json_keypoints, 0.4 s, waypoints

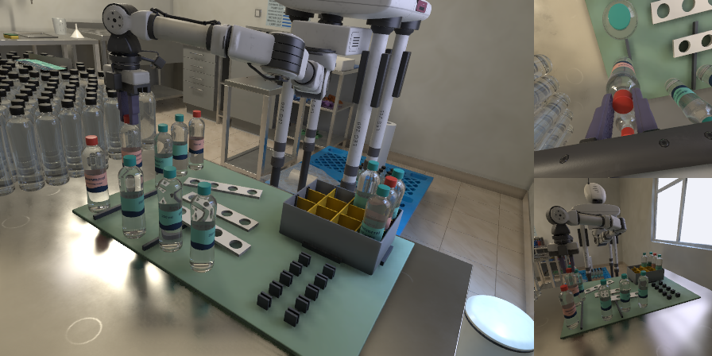R 772 -220 236, 0 0 -100, -1 100 0, 25. Base. Camera 1297 517 513, -77 -47 -43, -56 82 11
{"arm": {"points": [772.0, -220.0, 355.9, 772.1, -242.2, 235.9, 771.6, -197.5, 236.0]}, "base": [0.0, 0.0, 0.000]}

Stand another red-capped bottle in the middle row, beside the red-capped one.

{"arm": {"points": [730.9, -78.1, 403.9, 731.2, -88.4, 283.9, 730.9, -68.1, 283.9]}, "base": [0.0, 0.2, 0.000]}
